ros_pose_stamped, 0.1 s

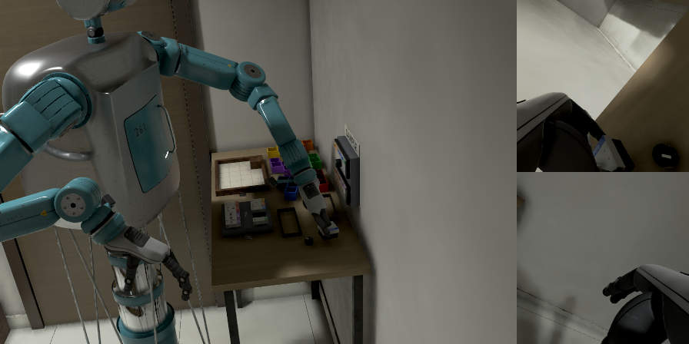R 276 -391 237, 0 0 -100, 100 0 0, 96, tips 15 -12 123, 21 106 124, 4 106 125. L 527 129 57, 26 14 -96, -46 89 1, 24, tips 15 -19 124, 15 -73 125, 6 -44 68. Base. Camera 683 -1116 841, -23 87 -43, 97 21 -8
right_pose: {position: {x: 0.2765, y: -0.3905, z: 0.2366}, orientation: {x: 0.707, y: 0.708, z: 0.000, w: 0.000}}
right_gripper: {position: 0.0960}
right_thumb: {thumb_x: 0.0150, thumb_y: -0.0120, thumb_z: 0.1231}
right_index: {index_x: 0.0212, index_y: 0.1056, index_z: 0.1243}
right_middle: {middle_x: 0.0040, middle_y: 0.1063, middle_z: 0.1253}
left_pose: {position: {x: 0.5269, y: 0.1294, z: 0.0573}, orientation: {x: -0.231, y: 0.962, z: 0.039, w: 0.142}}
left_gripper: {position: 0.0245}
left_thumb: {thumb_x: 0.0151, thumb_y: -0.0191, thumb_z: 0.1241}
left_index: {index_x: 0.0147, index_y: -0.0730, index_z: 0.1252}
left_middle: {middle_x: 0.0062, middle_y: -0.0441, middle_z: 0.0683}
base: {forward: 0.0000, left: 0.0000, turn_left: 0.000}

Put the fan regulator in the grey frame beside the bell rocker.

right_pose: {position: {x: 0.2764, y: -0.3907, z: 0.2368}, orientation: {x: 0.707, y: 0.707, z: 0.000, w: 0.000}}
left_pose: {position: {x: 0.5011, y: 0.1312, z: 0.0793}, orientation: {x: -0.309, y: 0.939, z: 0.050, w: 0.140}}
left_gripper: {position: 0.0095}
left_thumb: {thumb_x: 0.0162, thumb_y: -0.0397, thumb_z: 0.1191}
left_index: {index_x: 0.0172, index_y: -0.0532, index_z: 0.1204}
left_middle: {middle_x: 0.0062, middle_y: -0.0440, middle_z: 0.0659}
